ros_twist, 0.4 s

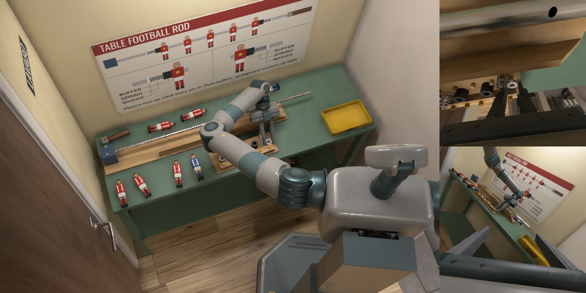R 345 -102 113, 60 79 -12, 73 -48 48, 128. L 486 299 27, -53 -25 -81, 42 -91 0, 29. Base. Camera -482 414 1791, 46 5 -89, 10 -100 -1

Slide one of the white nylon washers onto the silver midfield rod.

right_twist: {linear: {x: 0.000, y: 0.000, z: 0.000}, angular: {x: 0.00, y: 0.00, z: 0.00}}
right_gripper: {position: 0.128}
left_twist: {linear: {x: 0.030, y: -0.025, z: 0.144}, angular: {x: -0.24, y: -0.19, z: -0.16}}
left_gripper: {position: 0.000}
cmd_vel: {linear: {x: 0.000, y: 0.000}, angular: {z: 0.000}}
